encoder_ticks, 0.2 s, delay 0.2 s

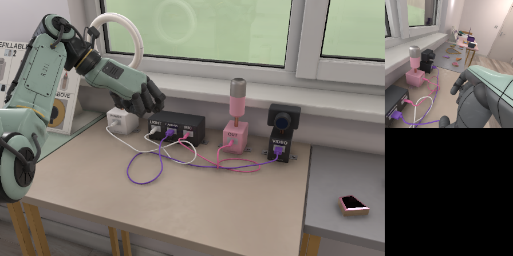R joints -80 13 105 -49 -107 103, 335 456 186, 28 31 -91, 82 -58 5, 34, tips 20 20 134, 21 93 135, 8 53 89, -13 48 79. Torso joints 708. Base. Camera 313 -322 514, 17 88 -44, 98 -19 -1
1142,2197,3241,1493,827,3217,34,20,20,134,21,93,135,8,53,89,-13,48,79,708,0,0,2048

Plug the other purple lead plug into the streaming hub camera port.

done
